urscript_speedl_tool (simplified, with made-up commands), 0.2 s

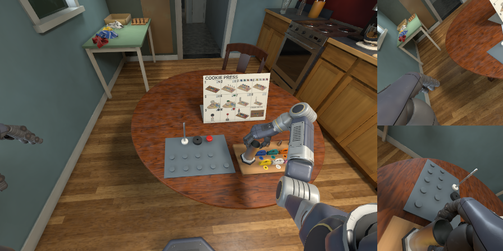R 312 588 417, -2 100 0, -99 -2 12, 40, tips 15 19 124, 24 73 125, 6 74 125, -10 41 61, -21 40 55. L -391 309 179, 0 100 0, 8 0 -100, 96, tips 15 12 123, 21 -106 124, 4 -106 125, -13 -107 122, -28 -104 102. Base. Camera 1471, 0 73 68, 100 0 0

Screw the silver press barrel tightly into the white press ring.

right: speedl(in_tool([0.002, -0.001, 0.001, 0.00, -0.06, 2.18]), a=5)
right: rq_move(189)
right: set_thumb([0.000, 0.000, 0.000])
right: set_index([0.000, 0.000, 0.000])
right: set_middle([0.000, 0.000, 0.000])
right: set_ring([0.000, 0.000, -0.007])
right: set_little([-0.003, 0.000, -0.007])
left: speedl(in_tool([0.000, 0.003, -0.001, 0.00, 0.00, 0.00]), a=5)
left: rq_move(0)
left: set_thumb([0.000, 0.000, 0.000])
left: set_index([0.000, 0.000, 0.000])
left: set_middle([0.000, 0.000, 0.000])
left: set_ring([0.000, 0.000, 0.000])
left: set_little([0.000, 0.000, 0.000])
set_base([0.000, 0.000, 0.00])
